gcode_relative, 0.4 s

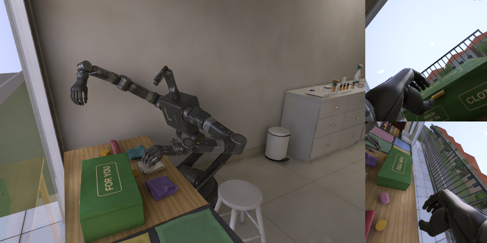R 693 -133 1075, 0 0 -100, 68 74 0, 28, tips 15 26 124, 21 68 126, 4 68 125, -13 69 122, -28 71 109. L 566 399 860, 78 -10 -61, -61 7 -79, 31, tips 15 -24 124, 21 -70 125, 4 -70 125, -13 -70 122, -28 -72 109. Base. Camera 978 1249 1419, -56 -75 -35, -80 60 -1

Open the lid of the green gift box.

T1 G91 G1 X0.4 Y0.1 Z-0.3 A0.0 B0.0 C0.0 S27.9
T2 G91 G1 X34.8 Y-1.7 Z-28.4 A0.0 B-0.8 C0.0 S37.3
T2 M100 (thumb) 0.0 1.2 0.0
T2 M100 (index) 0.0 -2.0 0.0
T2 M100 (middle) 0.0 -1.5 0.0
T2 M100 (ring) 0.0 -2.0 0.0
T2 M100 (little) 0.0 -2.0 0.0
